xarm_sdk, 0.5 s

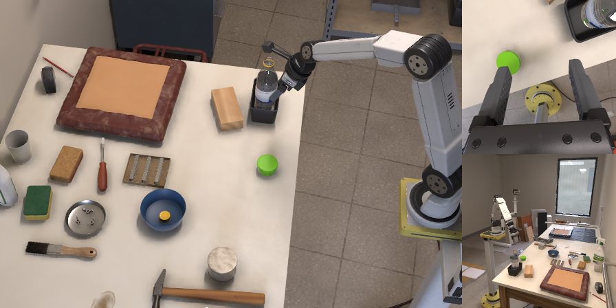R 534 -275 234, 43 -8 -90, -25 -97 -4, 56. Camera 521 1009 1626, 6 -60 -80, -99 -14 2
arm.set_servo_cartesian([534.1, -274.9, 234.0, -177.4, -25.7, -15.9])
arm.set_gripper_position(701)

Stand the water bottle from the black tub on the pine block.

arm.set_servo_cartesian([548.1, -375.0, 255.5, -179.6, -26.0, -24.7])
arm.set_gripper_position(626)
